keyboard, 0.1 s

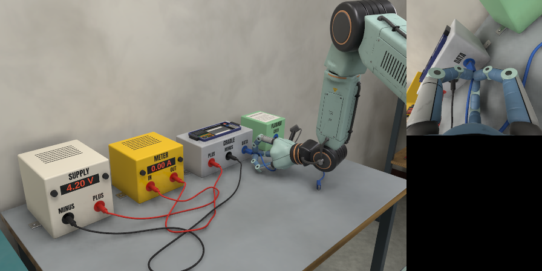R 160 476 1084, -68 29 68, 32 94 -8, 2, tips 0 -10 132, 6 3 131, -8 7 132. Base. Camera 514, 0 36 93, 100 0 0

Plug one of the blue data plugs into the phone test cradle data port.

> w1 x2
